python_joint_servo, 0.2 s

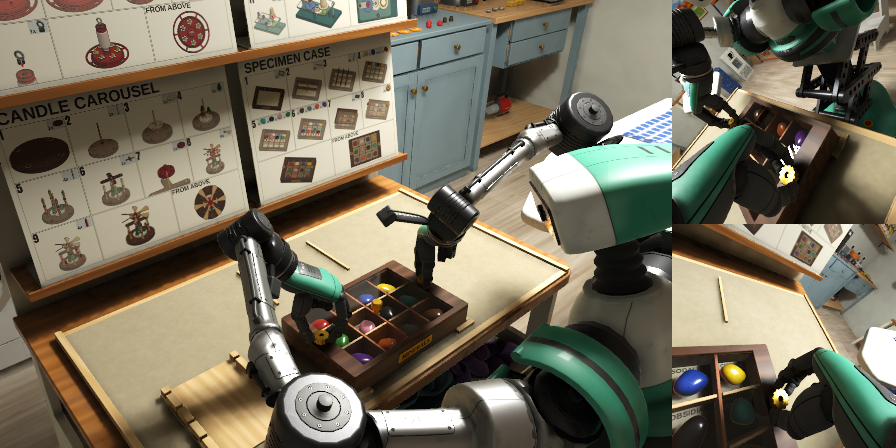R joints 150 15 -103 111 99 -103 137, 461 -10 72, 1 2 -100, 66 -75 -1, 21, tips 15 29 125, 24 64 125, 6 65 125, -10 42 58, -22 41 53. L joints 134 63 -101 95 139 -97 -85, 482 241 71, 0 -1 -100, 53 85 -2, 19, tips 16 -30 124, 23 -63 125, 6 -63 125, -10 -43 56, -22 -42 51. Torso joints 83. Base. Camera -50 763 709, 60 -62 -50, -72 -70 1
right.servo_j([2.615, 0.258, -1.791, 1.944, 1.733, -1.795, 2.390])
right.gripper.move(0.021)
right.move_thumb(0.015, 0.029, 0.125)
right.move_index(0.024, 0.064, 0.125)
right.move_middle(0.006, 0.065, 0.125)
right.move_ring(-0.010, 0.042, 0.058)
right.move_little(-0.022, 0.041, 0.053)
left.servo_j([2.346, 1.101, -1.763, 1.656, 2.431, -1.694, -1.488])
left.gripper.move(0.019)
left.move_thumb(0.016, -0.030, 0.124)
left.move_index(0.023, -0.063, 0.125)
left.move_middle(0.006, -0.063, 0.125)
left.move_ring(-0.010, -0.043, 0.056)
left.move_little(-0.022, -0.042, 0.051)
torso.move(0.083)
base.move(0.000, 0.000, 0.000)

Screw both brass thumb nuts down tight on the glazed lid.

right.servo_j([2.615, 0.137, -1.848, 1.753, 1.941, -1.909, 2.687])
right.gripper.move(0.006)
right.move_thumb(0.017, 0.036, 0.123)
right.move_index(0.024, 0.061, 0.125)
right.move_middle(0.006, 0.061, 0.124)
right.move_little(-0.021, 0.041, 0.053)
left.servo_j([2.317, 0.958, -1.754, 1.558, 2.427, -1.909, -1.814])
left.gripper.move(0.004)
left.move_thumb(0.015, -0.045, 0.120)
left.move_index(0.023, -0.057, 0.123)
left.move_middle(0.006, -0.058, 0.123)
left.move_little(-0.021, -0.042, 0.051)
